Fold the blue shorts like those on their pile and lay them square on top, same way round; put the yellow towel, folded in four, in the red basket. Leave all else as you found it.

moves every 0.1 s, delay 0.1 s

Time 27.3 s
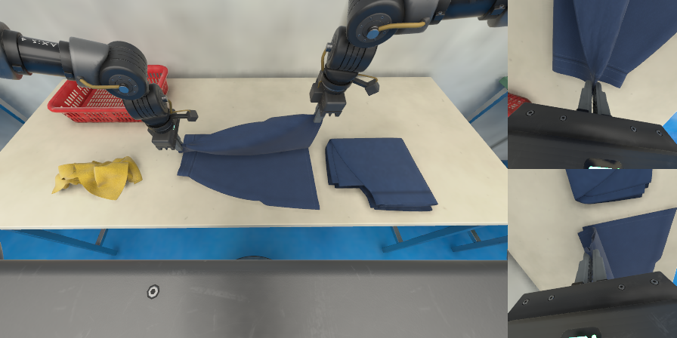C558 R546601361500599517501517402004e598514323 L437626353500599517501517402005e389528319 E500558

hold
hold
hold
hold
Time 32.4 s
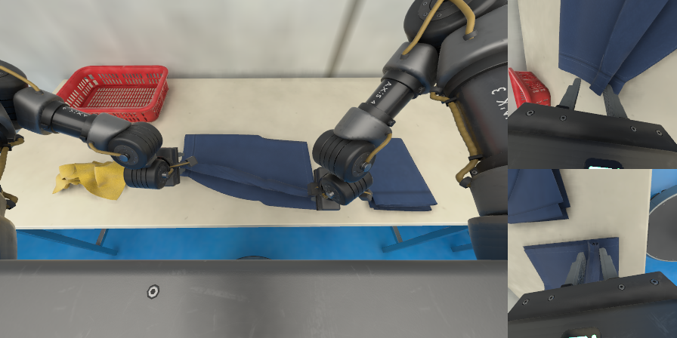C558 R547638317500595530501530405041e575529333 L437637345500576565501565424050e388548321 E500558

L499495493
hold
hold
hold
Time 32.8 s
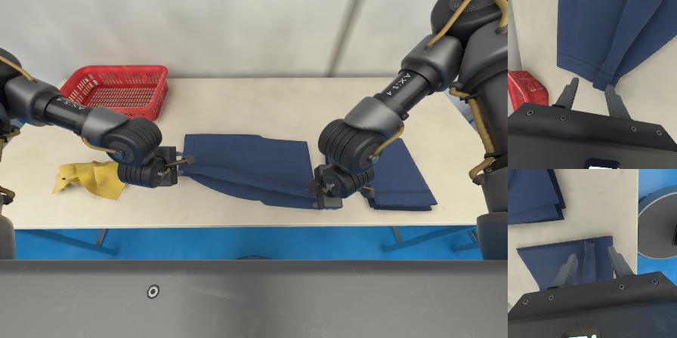C558 R547637315500597525501525403057e579528332 L437635342500579562501562421050e389545322 E500558

hold
hold
hold
R498498501499497500540 L502498500498497499540
R496495504498493499540e515501498 L503496501496494497540
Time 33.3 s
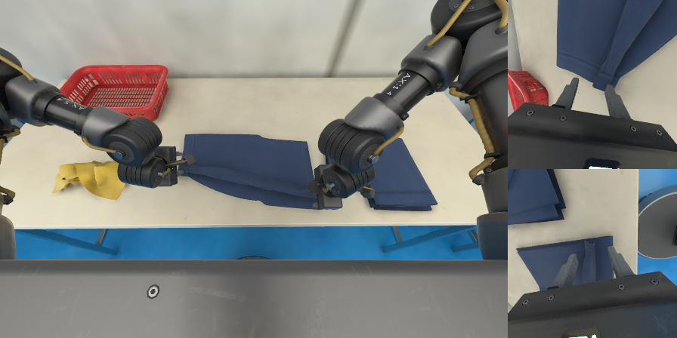C558 R547637315500597525502525403057e580528332 L437635342500579562501562421050e390544322 E500558

R495494506497490498540e518503497 L505494502494490495540
R496494507497488498535e518501497 L506494501493488494540
R494493508497486498500 L507493501492487494540
R493493508497485498500 L508493501492488493526
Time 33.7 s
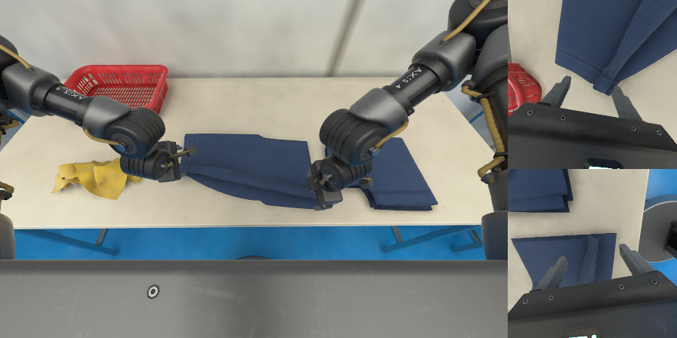C558 R545634317499598520517520403103e586528331 L439633343497584554517554418091e393539324 E500558

R493495508496485497500 L508495501492487493500
R494495508496486497500 L508496501492487493500
R493496508496486498500 L509497502491487493500
R493497508496485498500 L509497502491487493500
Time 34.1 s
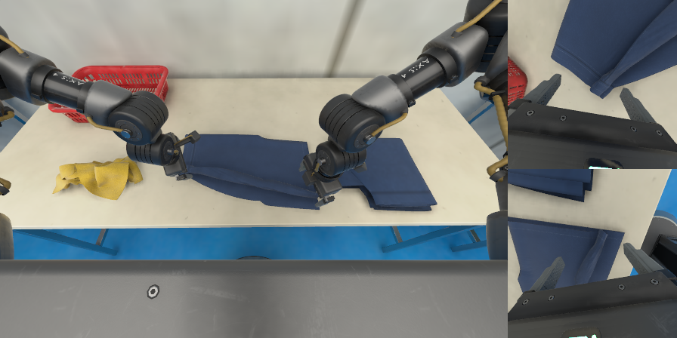C558 R543632321499599515537514408110e588526330 L442631343497590544537542417110e394535324 E500558

R493498507497485498500 L509498502492487493500
R493498507497485498500 L509499501492487493500
R493499508497485498500 L510500502493486494500
R493500508497485498500 L510501502493485495500
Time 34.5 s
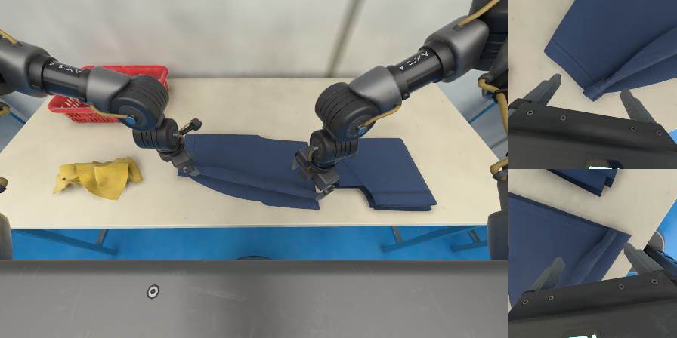C558 R540631324499600510556508418110e588526330 L446630344499595532556527422110e395534324 E500558

R492501509498485499500 L511502503493485497500
R492502509498484499500 L511502504493484497500
R491502510499484500500 L512503504494484498500
R491503509499485500500e492500501 L513504504494484498500
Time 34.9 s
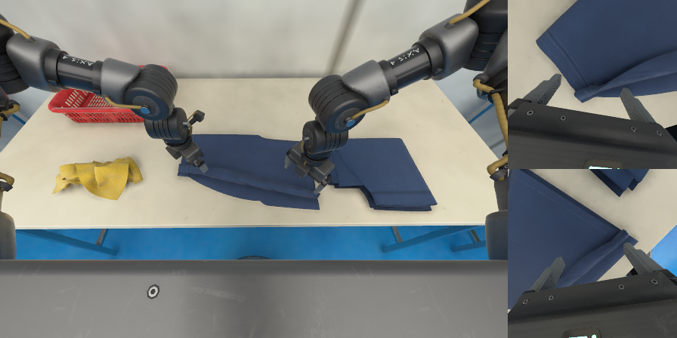C558 R536632327500600506573504432110e585527330 L450631346497597523573517434110e400535326 E500558

R491503510499484499500 L513504505494485498500
R491504509498484499500 L512505505494485497500
R491505509498484499500 L512506504494484497500
R493507507498485500500 L512508503494484497500
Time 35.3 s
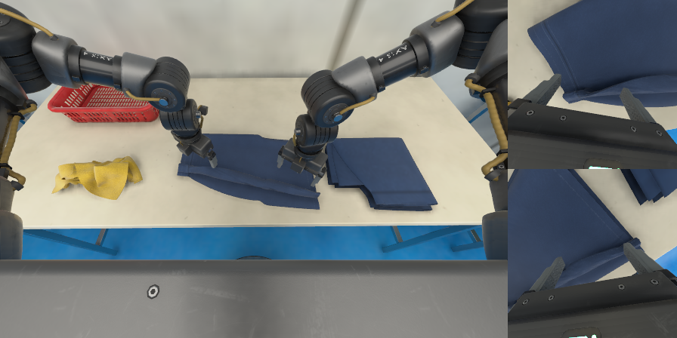C558 R533633331499600504587502450110e582527331 L456632348497599513587509451110e405537329 E500558

R494508506499485500500 L512509503494485498500
R495509505499484500500 L512510502494485498500
R496510503498485499500 L510511501494485498500
R498511502498487499500 L508512500495486498500
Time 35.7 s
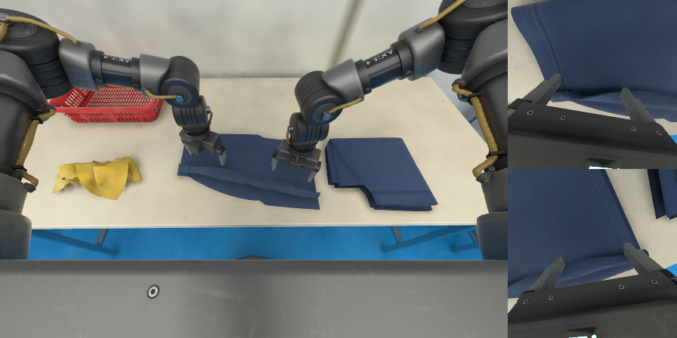C558 R530636334499600501596501471110e579530332 L460636349498600504596503471110e410542330 E500558

R499517501499492499500 L506518500497492498500
R500522500500497500500 L504521500499497499500e505513502
R501517499 L502516500
hold
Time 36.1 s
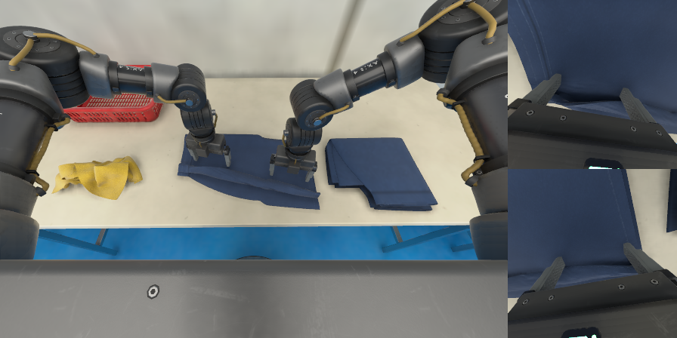C558 R530644334500600500598500480110e578536333 L463643349500600500598500481110e412547331 E500558

hold
hold
hold
hold
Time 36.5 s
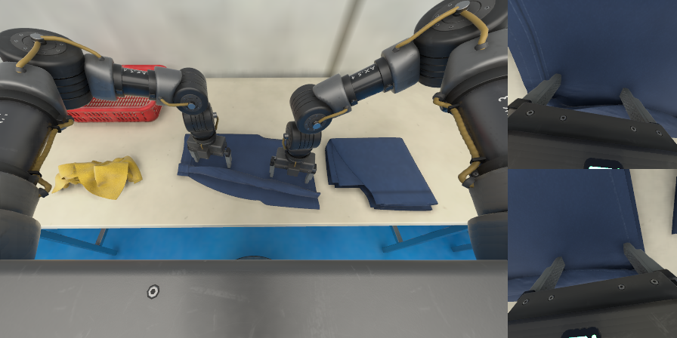C558 R530644334500600500598500480110e578536334 L463644349500600500598500481110e412547331 E500558

hold
L501500500
hold
hold
hold
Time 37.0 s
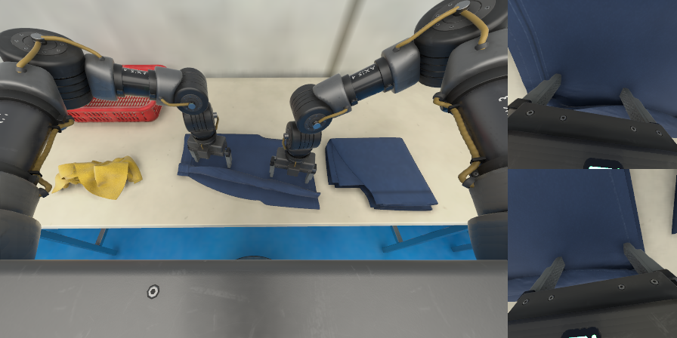C558 R530644334500600500598500480110e578535333 L463644349500600500598500481110e412547331 E500558

R499500496 L499500495
R498500491 L498500491
R497500486 L497500486
R497500483 L496500483
R496500481 L496500481
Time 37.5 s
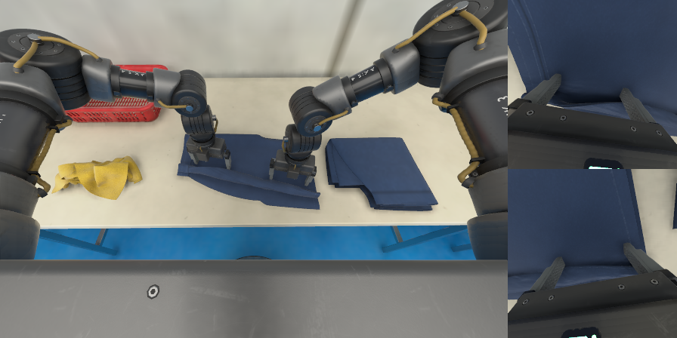C558 R529644330500600500598500480110e577536334 L462644345500600500598500480110e410547330 E500558

R496500481 L496500481
R496500481 L496500481
R497500482 L496500483
R497500484 L497500485
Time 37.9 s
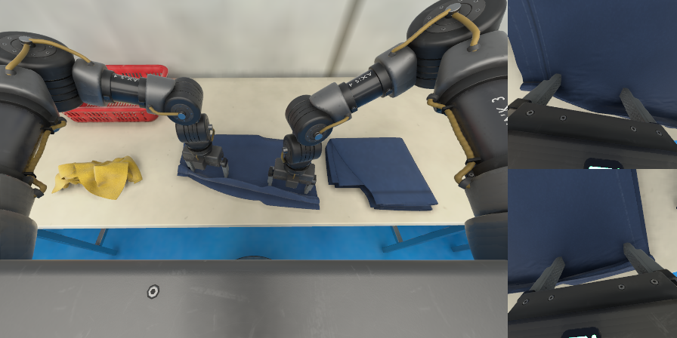C558 R528644323500600500598500480110e574537334 L461644337500600501598500480110e407547330 E500558

R498500488 L498500488
R499500493 L499500493
hold
hold
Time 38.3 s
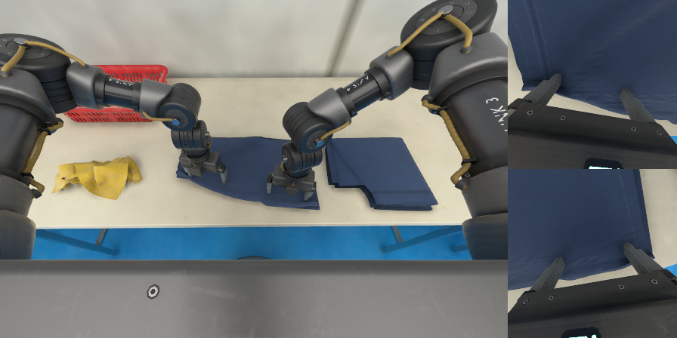C558 R527644318500600500598500480110e573537334 L460644333500600500598500480110e406548329 E500558

hold
R501499501 L498497503
R503498502 L495495507
R505497503 L492495510
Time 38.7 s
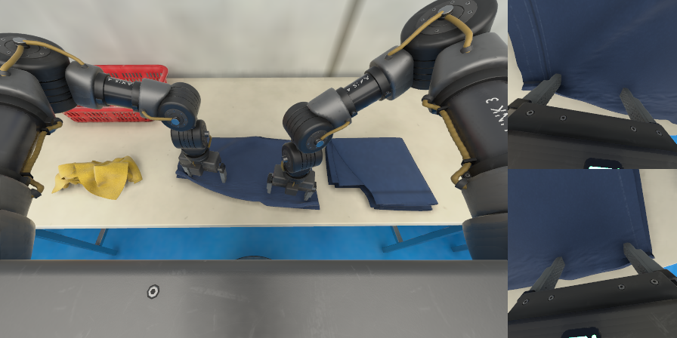C558 R528644319500600500598500480110e574537334 L459643335500600500598500480110e405547329 E500558

R507498503 L490496511
R508499502 L488498510
R509500500 L487500508
R510501497 L487503506
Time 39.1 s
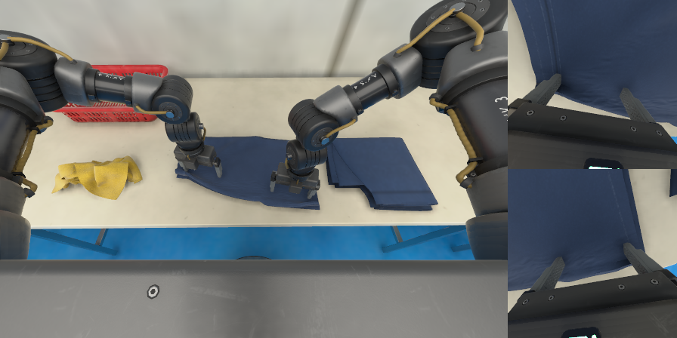C558 R531643319500600500598500480110e577536334 L454642339500600500598500480110e401546328 E500558

R510502494 L489504503
R508502491 L493504497
R505501488 L497502491
R503500483 L499500484e496499499
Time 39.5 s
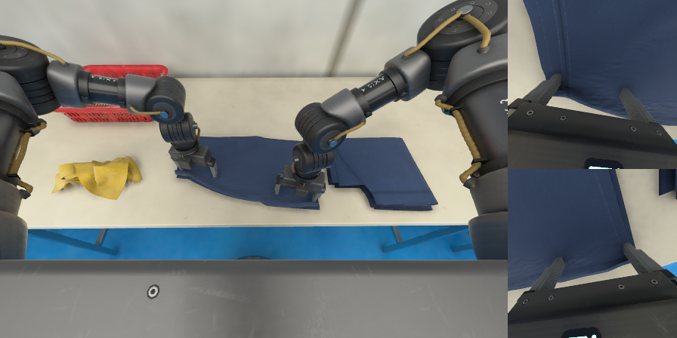C558 R534644316500600500598500480110e580537333 L451644338500600500598500481110e399547326 E500558

R501500480 L500500479e498498499
R499500479 L500500477
R499500479 L499500477
R499500481 L499500478
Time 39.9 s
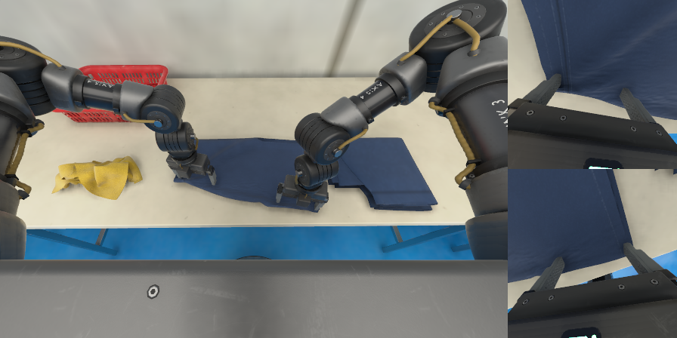C558 R534644308500600500598500480110e576539334 L451644329500600501598500480110e397547326 E500558

R498500485 L500500481
R499499491 L500499485
R500497496 L500497490
R500492499 L500493493
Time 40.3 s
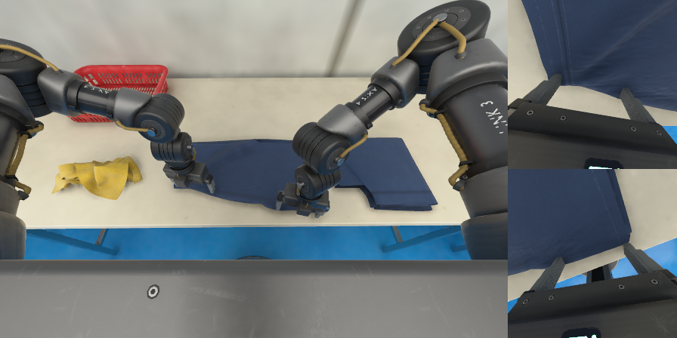C558 R534644304500600500598500480110e574539334 L451643323500600500598500480110e397547326 E500558

R500487500 L500488495
R500482500 L500483495
R500481500 L500481496
R500482501 L500482498
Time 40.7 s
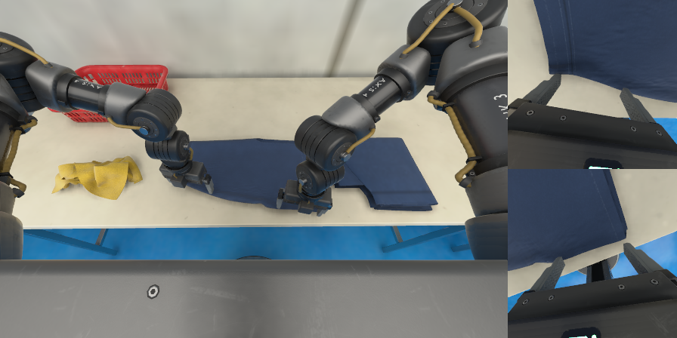C558 R534637304500600500598500480110e574533333 L451637321500600500598500480110e397543326 E500558

R500486501 L500486499
R500491501 L500492500
R500497500
hold
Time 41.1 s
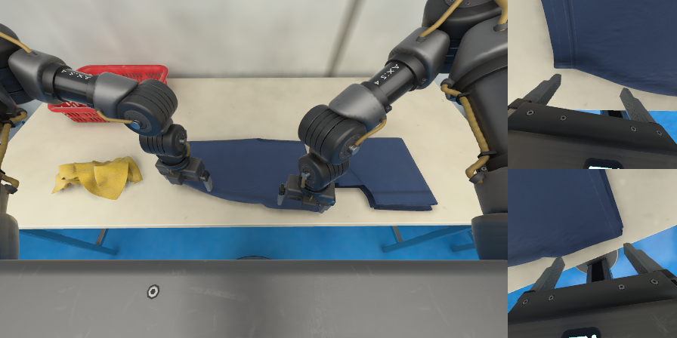C558 R534633304500600500598500480110e575529333 L451633321500600500598500481110e396540325 E500558

hold
B500500503
B500500513
B500500527
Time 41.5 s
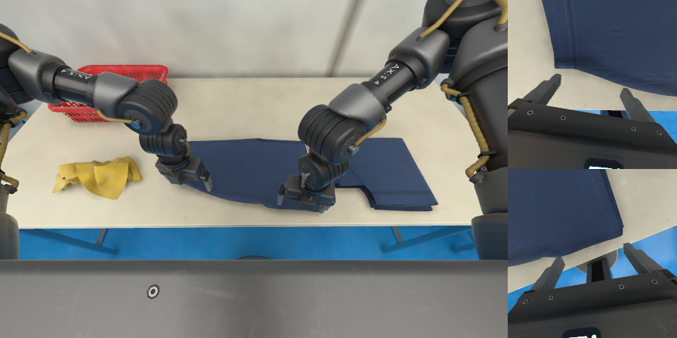C558 R534633304500600500598500480110e575529333 L451633321500600500598500481110e396540325 E500558

R499500500500499500500 L499500499 B500500543
Re498497500 L498500499 B500500555
R498499500 L498500499 B500500566
B500500572
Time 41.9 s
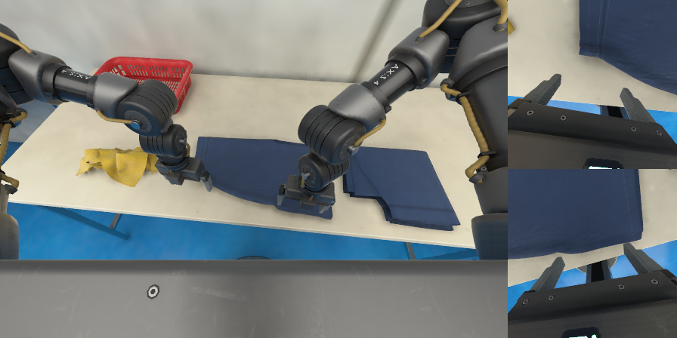C558 R534634304500600500598500481110e574528332 L451634321500600500598500481110e396540325 E500558

B500500576
R500500500 B500500578
B500500577
B500500573
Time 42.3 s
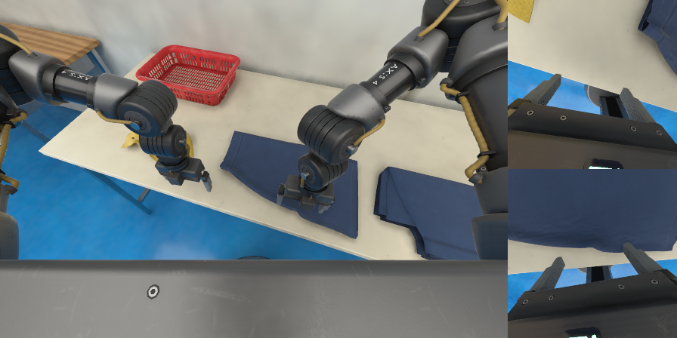C558 R533634304500600500598500481110e574528332 L451634320500600500598500481110e396540325 E500558

B500500565
B500500556
B500500544
B500500529
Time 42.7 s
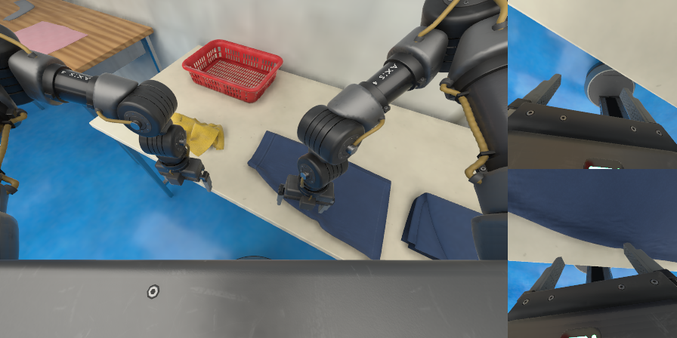C558 R534634304500600500598500481110e575528333 L451634321500600500598500481110e396540325 E500558

B500500515
R502500499 L502500501
hold
hold
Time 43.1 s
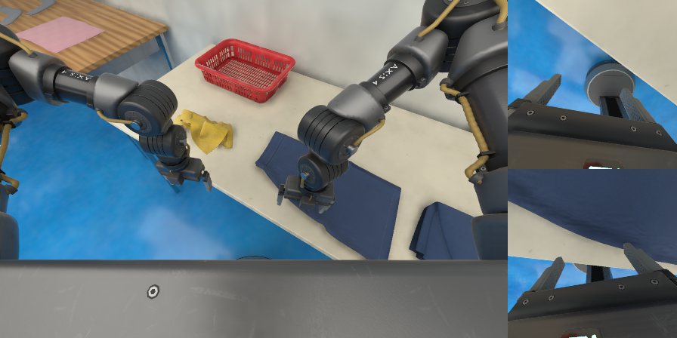C558 R534634304500600500598500481110e574528333 L451634321500600500598500481110e396540325 E500558

R500500500
hold
hold
hold
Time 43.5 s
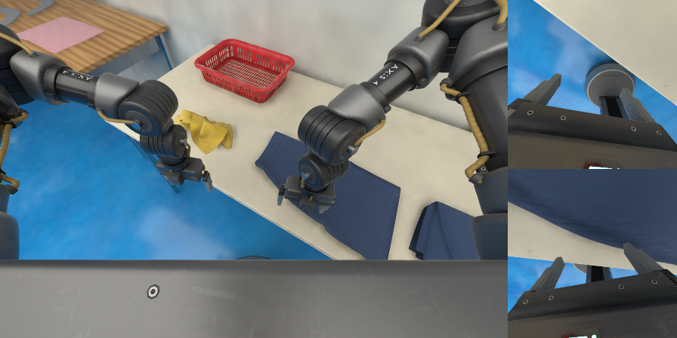C558 R534634304500600500598500481110e575528333 L451634321500600500598500481110e397540325 E500558

R501498504500500500460 L507498501500496500460e509492503
R502495508500501500460 L513495502500492500460e518485505
R504492513500502500460 L520493503500489500460e524485507
R505491515500502500462 L525492503500487500460
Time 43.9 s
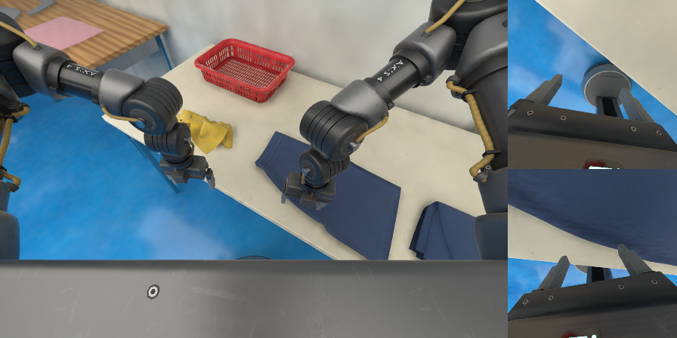C558 R535631307500600500598500480076e577526332 L456632322500600500599500490092e402535327 E500558

R504490518 L527491503500485500461
R504490517500502500500 L527491504500484500500
R504490518 L526491504500484500500
R503490518500502500500 L526491504500484500500
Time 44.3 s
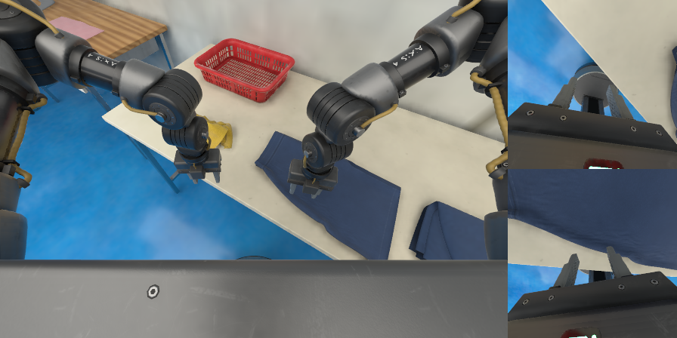C558 R536628314500600500597500477052e583522330 L467628323500600500599500512053e413533330 E500558

R503492518500502500500 L525492504500484500500
R502492519500502500500 L524493505500483500500
R502493519500502500500 L522494505500483500500
R501494518500502500500 L520495505500484500500
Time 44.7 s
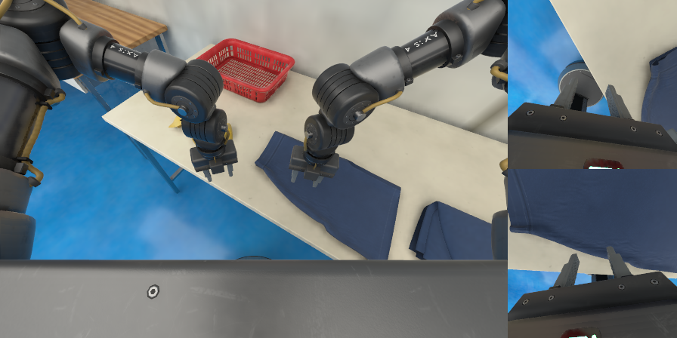C558 R537624322500600500597500474052e587520328 L476625325499600500594501535053e422532332 E500558

R501495518500502500500 L519495505500484499500e517495501
R500496518500502500500 L517496506500484499500e516491500
R500497518501502500500 L514497507500484500500e516488499
R499498517500502500500 L513498507500484500500e515491499
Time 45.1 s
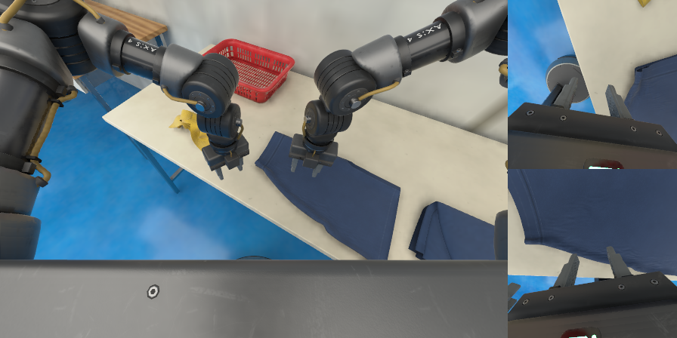C558 R537623329500600500596500472052e588519328 L483624328500600500583500555053e429529332 E500558

R499499517500502500500 L511499507501484499500
R497500518499503500500 L510500508501484499500
R496500519e495501502 L509500508500484499500
R496500520499502501500e495500501 L509500507500484499500
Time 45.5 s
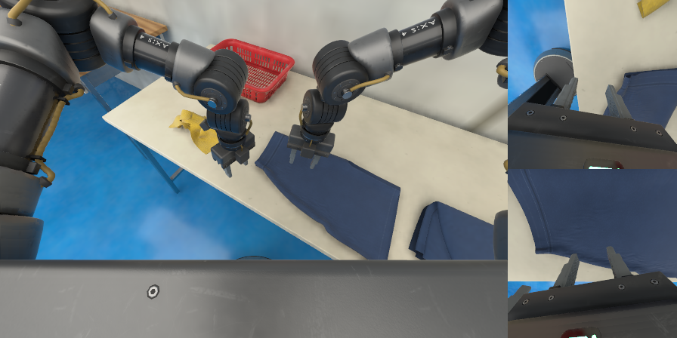C558 R536623337500600498595500468052e587520328 L488624331501600500568499573053e432529332 E500558

R496500520499502501500 L508500507501484499500
R496501520499503501500 L508501506501484499500
R494501520499503501500 L508500507501484498500
R494501521 L507500506501484498500
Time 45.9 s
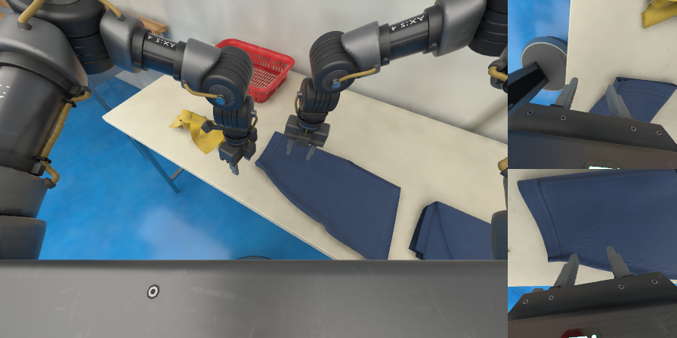C558 R534623345498600497594501465052e585521329 L491624334502600502550498587053e434530332 E500558

R493501521499502500500 L506500507500484499500
R494501520499502500500 L506501506500485499500
R496500512 L504501503500490499500
R499500505500501501500 L502500501
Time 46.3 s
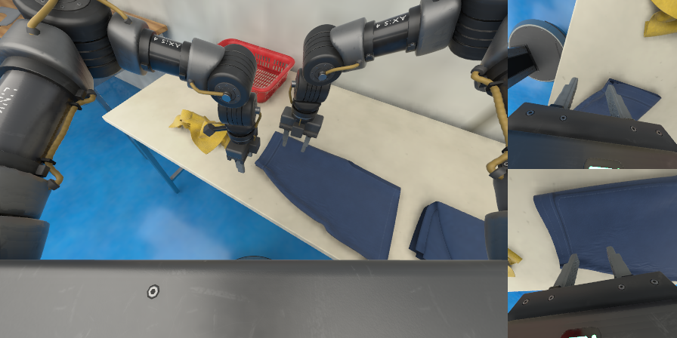C558 R532623352498600495593500463052e581523330 L493624336504600502531497595053e435532333 E500558

hold
hold
hold
hold
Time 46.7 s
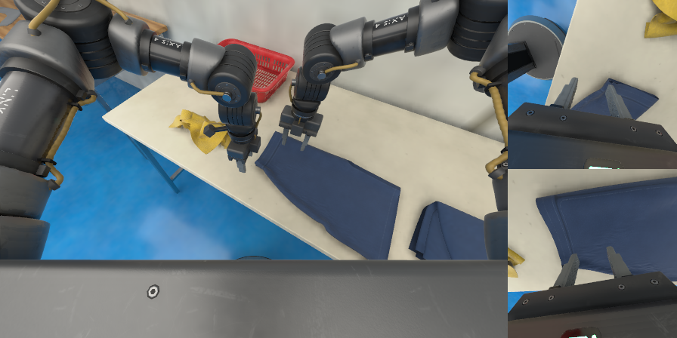C558 R532623353497600495593501462052e581523330 L493624336504600502531497595053e435532333 E500558

R497500508500501500500 L502500503501494500500
R495501516499502500500 L504500505501487499500
R494501519499502500500 L506501506500484499500
R493501520499502501500 L506501506500484499500
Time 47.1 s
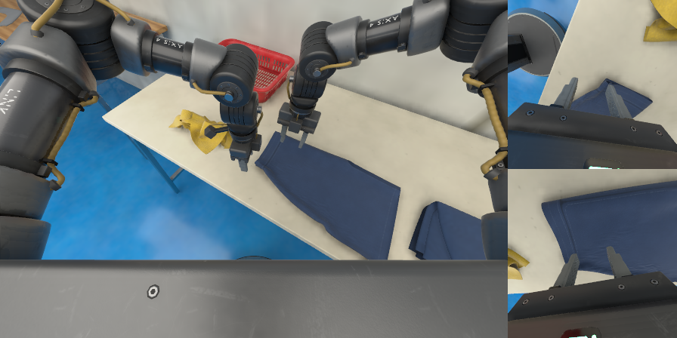C558 R530624358497600494592501461052e578524331 L495624338504600504517496598053e435533333 E500558

R493501519499502501500 L506501506501484499500
R495502517499502501500 L506501505501483499500
R495502516499502500500 L506501505500483499500e505500500
R495502516499503500500 L506501506500484499500e507494499
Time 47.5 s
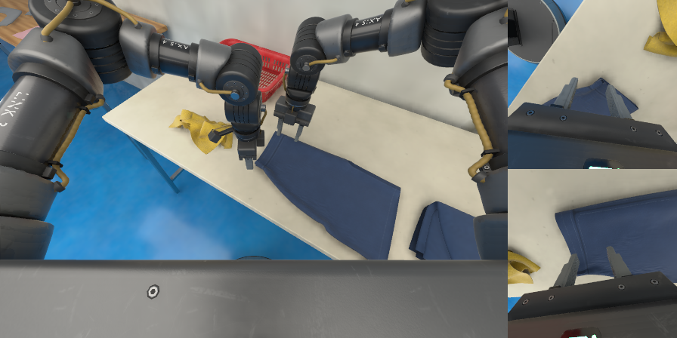C558 R528624365496600493591501458052e573527332 L497625340504600505494495600053e438534333 E500558

R495501515499503501500 L506500506501484499500e509490498
R497501512499502501500 L506500506501484499500e507495499
R498502511499502501500 L506500506501484498500e504501500
R498502510499502501500 L506501506500484498500
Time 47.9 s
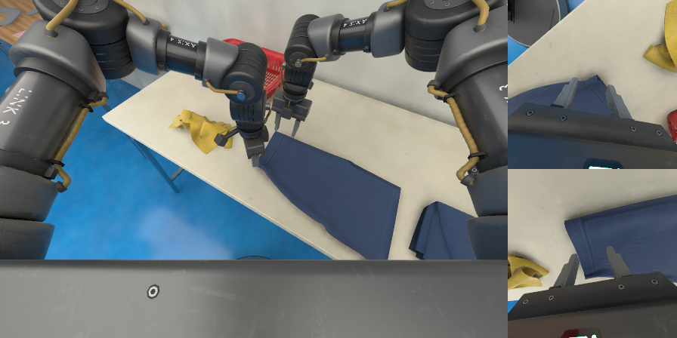C558 R526625370494599491589501455052e568529333 L500625343505600507471494596053e440533333 E500558

R498503510499502501500 L506502507500484497500
R498502509499502500500 L506503507501484497500
R498503508499502500500 L506503506501484497500
R498503508499502501500 L507503506501484497500
